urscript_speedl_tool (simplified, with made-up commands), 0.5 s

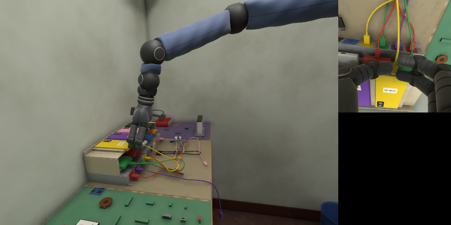R -139 279 617, -25 97 2, -14 -1 -99, 5, tips 0 -14 158, 15 13 159, -15 13 161. Base. Camera 1200, -1 23 97, 100 5 0

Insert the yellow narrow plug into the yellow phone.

speedl(in_tool([-0.005, 0.002, 0.004, 0.00, 0.00, 0.00]), a=5)
rq_move(255)
set_thumb([0.000, 0.000, 0.000])
set_index([0.000, 0.000, 0.000])
set_middle([0.000, 0.000, 0.000])
set_base([0.000, 0.000, 0.000])
